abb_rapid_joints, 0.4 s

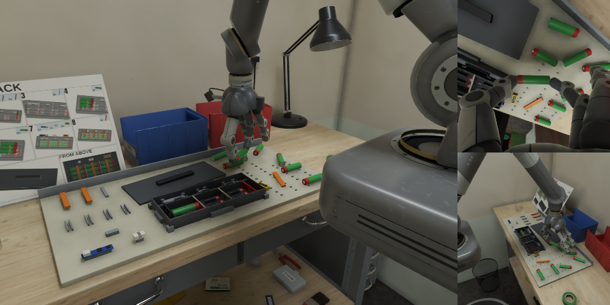R joints -14 35 -24 113 10 41 36, 561 -60 86, 2 -4 -100, 37 -93 4, 60, tips 0 -43 176, 30 106 171, 0 40 178, -30 106 171. Torso joints 835. Base. Camera -79 515 436, 71 -59 -39, -64 -77 1
MoveAbsJ [-14.0,35.2,-23.8,112.6,9.7,40.6,35.7], vmax, fine, tool0;
g_MoveTo 60.3;
Set_thumb [0.0,-43.2,175.7];
Set_index [30.3,106.4,170.6];
Set_middle [0.0,40.5,178.0];
Set_ring [-30.3,106.0,170.7];
Set_torso [834.6];
Set_base [0.0,0.0,0.0];

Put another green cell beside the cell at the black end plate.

MoveAbsJ [-11.5,30.7,-11.6,116.9,0.2,36.5,7.8], vmax, fine, tool0;
g_MoveTo 45.9;
Set_thumb [0.0,-37.5,175.2];
Set_index [30.3,96.0,175.9];
Set_middle [0.0,30.7,176.1];
Set_ring [-30.3,98.9,175.1];
Set_base [0.2,0.0,0.0];
